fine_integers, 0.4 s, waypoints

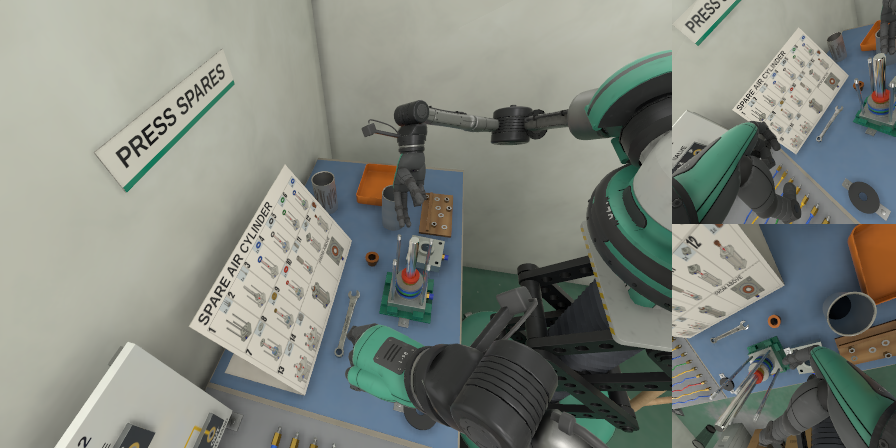R 444 -61 189, -36 89 -28, 25 -20 -95, 96, tips 15 -9 124, 23 102 125, 6 103 125, -9 40 66, -21 39 59. L 439 322 265, 1 0 -100, -91 42 -1, 32, tips 16 -15 108, 16 -79 108, 6 -43 74, -10 -40 66, -21 -39 59. Base. Camera 426 465 729, 25 -63 -74, -96 -26 -10
44380,-6107,18912,-17908,-4979,1522,9578,1478,-859,12399,2330,10172,12531,626,10266,12517,-950,3995,6631,-2124,3891,5939,43905,32248,26532,-16926,26357,-34,3159,1590,-1454,10757,1576,-7877,10771,627,-4349,7413,-953,-3991,6609,-2142,-3905,5948,0,0,0

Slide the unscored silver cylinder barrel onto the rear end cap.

44932,-11147,18713,-20233,-10594,1179,9532,1487,-819,12386,2337,10181,12527,632,10286,12521,-949,3995,6639,-2104,3895,5947,43897,32250,26534,-16926,26357,-35,3161,1586,-1448,10762,1555,-7889,10772,629,-4350,7424,-956,-3983,6610,-2124,-3907,5952,13,-12,-5
